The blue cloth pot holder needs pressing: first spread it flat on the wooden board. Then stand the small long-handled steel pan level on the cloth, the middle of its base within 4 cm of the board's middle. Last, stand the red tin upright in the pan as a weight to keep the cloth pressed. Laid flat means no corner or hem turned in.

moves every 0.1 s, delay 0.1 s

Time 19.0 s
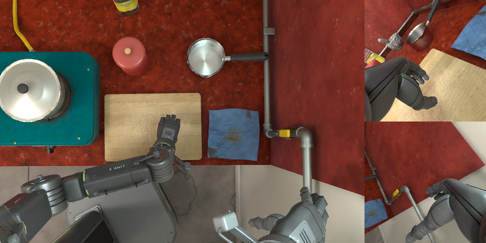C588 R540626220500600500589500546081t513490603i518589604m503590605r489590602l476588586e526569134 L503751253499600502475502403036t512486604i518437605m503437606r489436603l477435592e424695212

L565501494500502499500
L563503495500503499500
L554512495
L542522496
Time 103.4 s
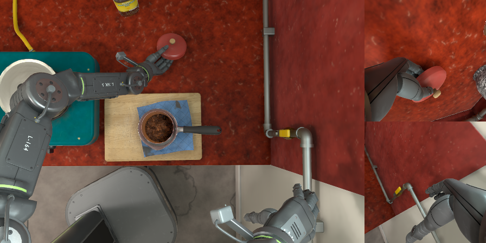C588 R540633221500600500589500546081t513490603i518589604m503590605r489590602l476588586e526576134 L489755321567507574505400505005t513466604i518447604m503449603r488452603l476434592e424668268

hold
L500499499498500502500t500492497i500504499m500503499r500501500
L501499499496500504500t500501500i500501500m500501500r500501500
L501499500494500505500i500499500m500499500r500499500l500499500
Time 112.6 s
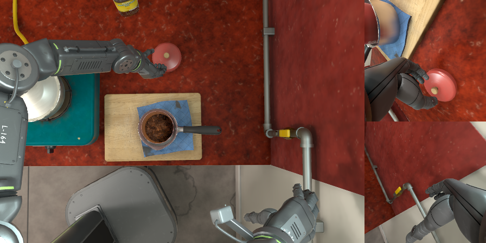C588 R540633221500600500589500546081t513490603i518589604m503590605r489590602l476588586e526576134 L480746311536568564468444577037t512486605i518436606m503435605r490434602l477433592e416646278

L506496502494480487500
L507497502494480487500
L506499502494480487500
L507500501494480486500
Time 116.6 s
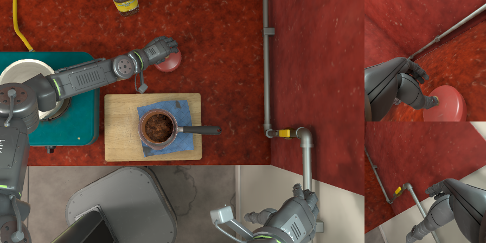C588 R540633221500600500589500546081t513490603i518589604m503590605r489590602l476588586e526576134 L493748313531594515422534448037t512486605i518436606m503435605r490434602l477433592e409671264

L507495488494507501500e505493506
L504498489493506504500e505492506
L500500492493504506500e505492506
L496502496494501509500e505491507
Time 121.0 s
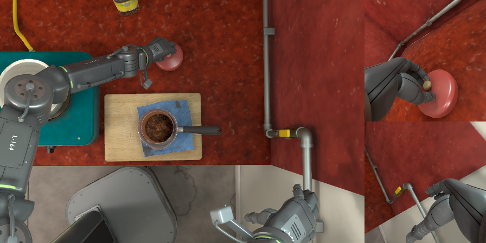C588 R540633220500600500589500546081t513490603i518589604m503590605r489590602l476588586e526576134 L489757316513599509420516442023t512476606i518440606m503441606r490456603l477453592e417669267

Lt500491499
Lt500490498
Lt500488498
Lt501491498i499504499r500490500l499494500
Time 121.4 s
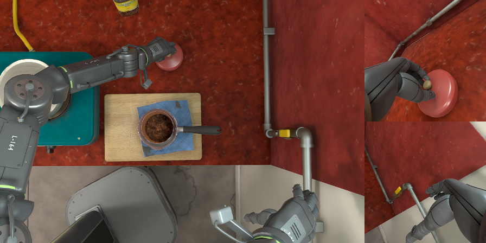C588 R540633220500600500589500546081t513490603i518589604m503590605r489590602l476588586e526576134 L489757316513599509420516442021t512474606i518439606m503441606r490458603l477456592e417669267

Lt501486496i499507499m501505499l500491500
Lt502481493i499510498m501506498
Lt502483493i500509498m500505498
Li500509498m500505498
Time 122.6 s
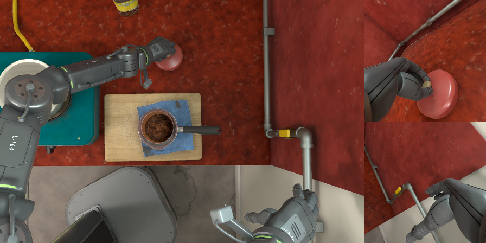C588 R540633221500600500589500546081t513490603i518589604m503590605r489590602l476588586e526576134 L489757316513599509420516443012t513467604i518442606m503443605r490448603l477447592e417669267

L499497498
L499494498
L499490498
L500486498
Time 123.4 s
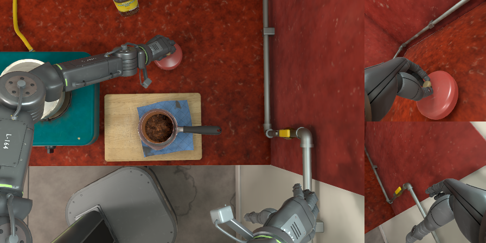C588 R540633221500600500589500546081t513490603i518589604m503590605r489590602l476588586e526576134 L489750316513599509420516442011t513467604i518442606m503443605r490448603l477447592e413665269

L499495499
hold
L500498499
hold
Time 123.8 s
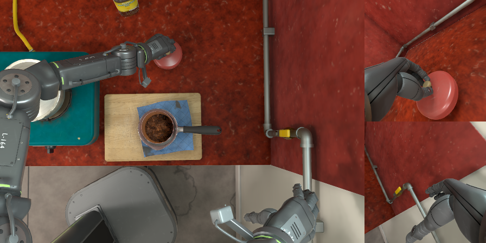C588 R540633221500600500589500546081t513490603i518589604m503590605r489590602l476588586e526576134 L489750316513599509420516442011t513467604i518442606m503443605r490448603l477447592e413665269

L500497498
L499492495
L499486492
L498476487
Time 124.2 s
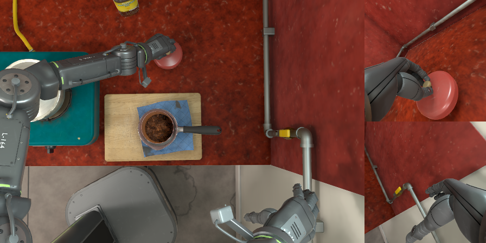C588 R540633221500600500589500546081t513490603i518589604m503590605r489590602l476588586e526576134 L489748315513599509420516443011t513467604i518442606m503443605r490448603l477447592e411664269

L497467483
L497460479501500499500t501487495i499510497
L497457478
L497457477500500499500
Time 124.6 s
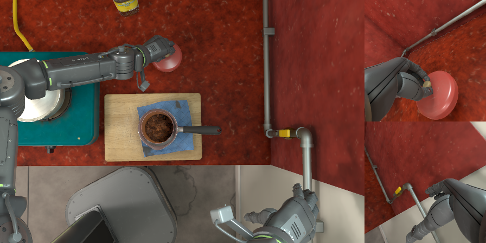C588 R540633221500600500589500546081t513490603i518589604m503590605r489590602l476588586e526576134 L488738310513599509420516442011t513467604i518442605m503443605r490448603l477447592e403658271

L497457477500500499500
L497457476
L497458475500500499500
L497462471
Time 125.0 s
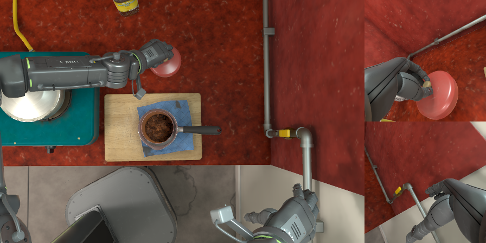C588 R540633221500600500589500546081t513490603i518589604m503590605r489590602l476588586e526576134 L487722302514598510420518442011t513467604i518442605m503443605r490448603l477447592e397648273

L496467466499501498500
L495475461
L494482457
L494490454500500499500
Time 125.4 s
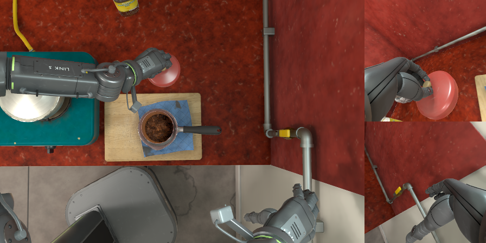C588 R540633221500600500589500546081t513490603i518589604m503590605r489590602l476588586e526576134 L486714292516598509420519443011t513467604i518442605m503443605r490448603l477447592e394638273

L494496453
L494499452
L494500452
L494500452
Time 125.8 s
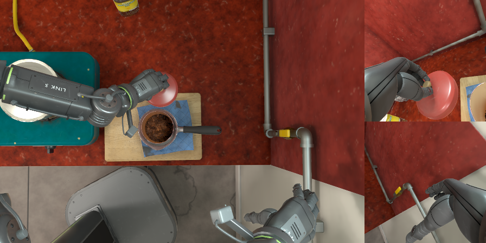C588 R540633221500600500589500546081t513490603i518589604m503590605r489590602l476588586e526576134 L484712275517598510421519442011t513467604i518442605m503443605r490448603l477447592e393639273

L494501452
L494503453
L495505456
L496509465e501526492
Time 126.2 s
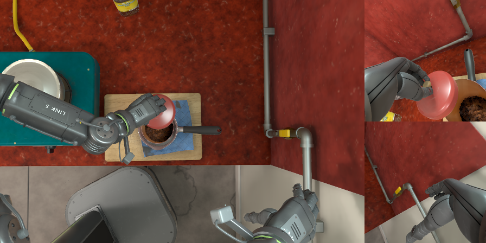C588 R540633221500600500589500546081t513490603i518589604m503590605r489590602l476588586e526576134 L482714260517598510421519442011t513467604i518442605m503443605r490448603l477447592e392646271

L497511476e501521493
L499509487e501513496
hold
hold
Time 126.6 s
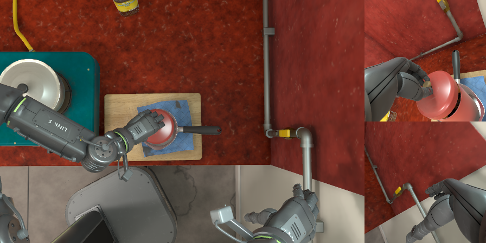C588 R540633221500600500589500546081t513490603i518589604m503590605r489590602l476588586e526576134 L482717254517598509421519442011t513467604i518442605m503443605r490448603l477447592e393652269

hold
hold
L500501499
L500503500
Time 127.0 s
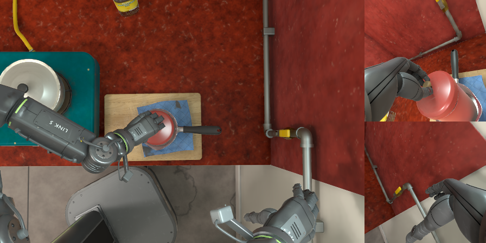C588 R540633221500600500589500546081t513490603i518589604m503590605r489590602l476588586e526576134 L482717254517598509420519442011t513467604i518442605m503443605r490448603l477447592e393652269

L500505500
L500506500
L500506499
L499506499
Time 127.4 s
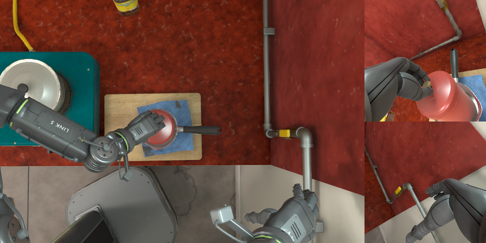C588 R540633221500600500589500546081t513490603i518589604m503590605r489590602l476588586e526576134 L482719254517598509420519443011t513467604i518442605m503443605r490448603l477447592e393654269

L499504499
hold
hold
hold
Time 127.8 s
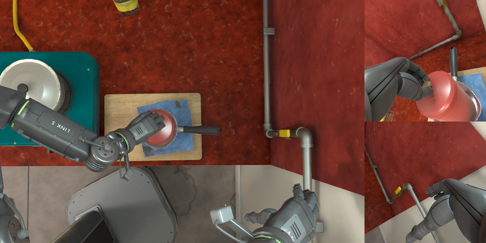C588 R540633221500600500589500546081t513490603i518589604m503590605r489590602l476588586e526576134 L482720254517598509420519442011t513467604i518442605m503443605r490448603l477447592e393654268

L500501498
L500503498
L499504499
L499504499
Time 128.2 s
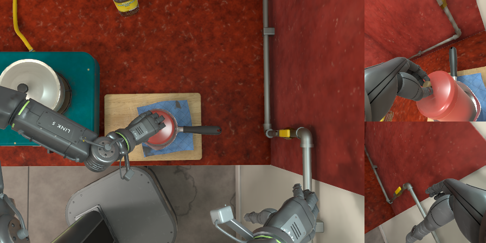C588 R540633221500600500589500546081t513490603i518589604m503590605r489590602l476588586e526576134 L482721254517598509420519442011t513467604i518442605m503443605r490448603l477447592e393655268

hold
hold
L500500499
hold
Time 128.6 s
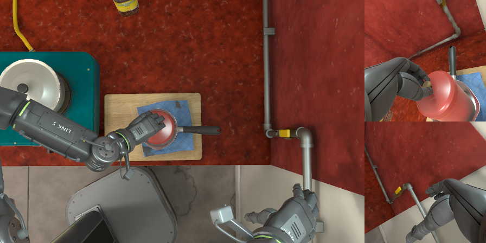C588 R540633221500600500589500546081t513490603i518589604m503590605r489590602l476588586e526576134 L482722254517598509420519442011t513467604i518442605m503443605r490448603l477447592e392656268

hold
hold
L499500499t501493498i500505499m500502500
L499501499t500501500i500501500m500501500
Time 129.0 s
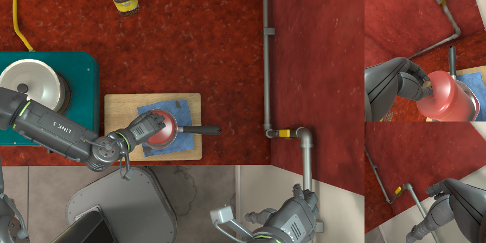C588 R540633221500600500589500546081t513490603i518589604m503590605r489590602l476588586e526576134 L482722254517598509420519442012t513467604i518442605m503443605r490448603l477447592e393656268

Li500499500m500499500r500499500l500499500
Lt500502500i500498500m500498500r500498500l500498500
Lt500502500i500498500m500497500r500497500l500497500
L500500499t500504500i500497500m500497500r500496500l500496500
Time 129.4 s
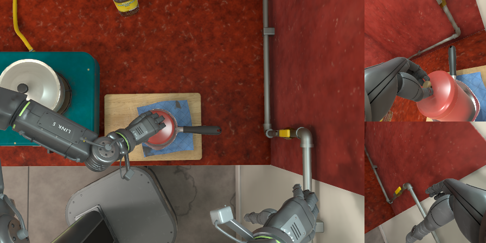C588 R540633220500600500589500546081t513490603i518589604m503590605r489590602l476588586e526576134 L482722254517598509420519443015t513467604i518440606m503440606r490446603l477445592e392656268

L500495499t500516501i500492500m500492500r500491500l500491500
L500488499501500499500t500526500i500488500m500488500r500488500l500488500
L499480500t500533498i500484500m500485500r500485500l500483499
L497473503t500524499i500483500m501483500r500482499l500486498
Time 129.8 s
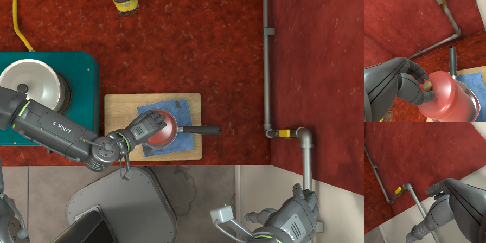C588 R540633221500600500589500546081t513490603i518589604m503590605r489590602l476588586e526576134 L482721254517598510421519443042t513485605i518430606m503431606r490436603l477434592e392654268

L494468511502500499500t500516500i499487500m501482500r500483499l500486497
L491467519t500511500i500484495m500483497r500482499l500488495
L487470529502500499500t500507499i500491496r500488500
L484476535502500499500i500495498m500496499l500495497
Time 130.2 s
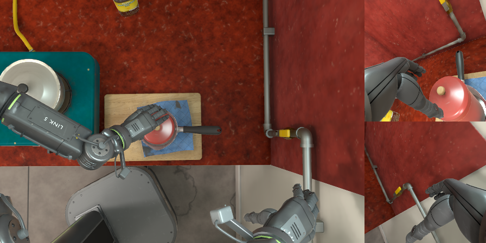C588 R540633221500600500589500546081t513490603i518589604m503590605r489590602l476588586e526576134 L479709260518598511421521443080t513509604i518410604m503408604r490412602l477416587e392638273

L482480539502500498500i500499499m500502501l500498499
L481483541502500498500i500501500
L481484541502500499500
L481485539502500499500
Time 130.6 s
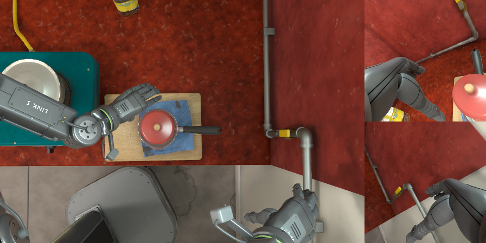C588 R540633221500600500589500546081t513490603i518589604m503590605r489590602l476588586e526576134 L474704272520597513421524443080t513511603i517413605m503409605r490410602l477413586e394616274

L484487532i500497499l500499500
L488490524
L492494514l500499499
hold
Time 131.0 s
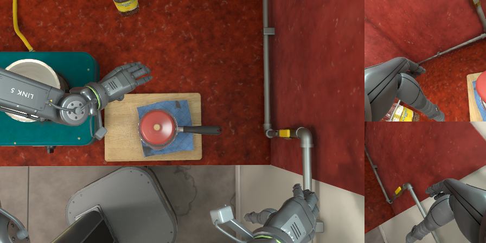C588 R540633221500600500589500546081t513490603i518589604m503590605r489590602l476588586e526576134 L470700283521597514421525444080t513511603i517413605m503410605r490410602l477413586e394606272

hold
hold
hold
hold
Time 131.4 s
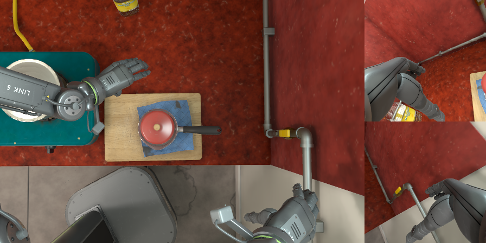C588 R540633221500600500589500546081t513490603i518589604m503590605r489590602l476588586e526576134 L469700284521597514421525444080t513511603i517413605m503410605r490410602l477415587e394606272

hold
hold
hold
hold
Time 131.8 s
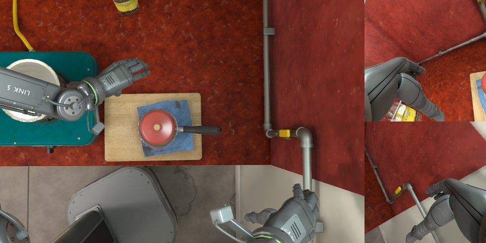C588 R540633221500600500589500546081t513490603i518589604m503590605r489590602l476588586e526576134 L469700284521597514421525444080t513511603i517413605m503410605r490410602l477415587e394606272

hold
hold
hold
hold
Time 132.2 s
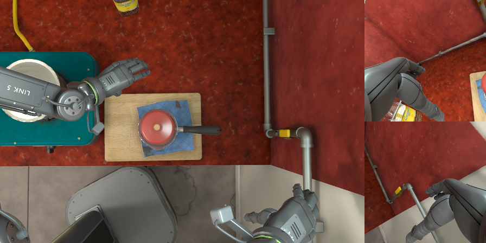C588 R540633221500600500589500546081t513490603i518589604m503590605r489590602l476588586e526576134 L469700284521597514421525444080t513511603i517413605m503410605r490410602l477415587e394606272

hold
hold
hold
hold
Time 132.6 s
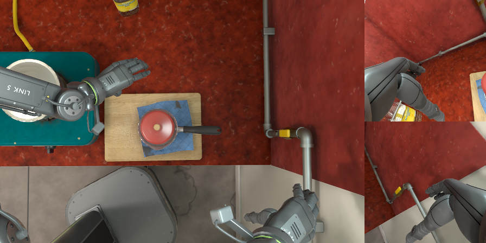C588 R540633221500600500589500546081t513490603i518589604m503590605r489590602l476588586e526576134 L469700284521597514421525444080t513511603i517413605m503410605r490410602l477415587e394606272

done
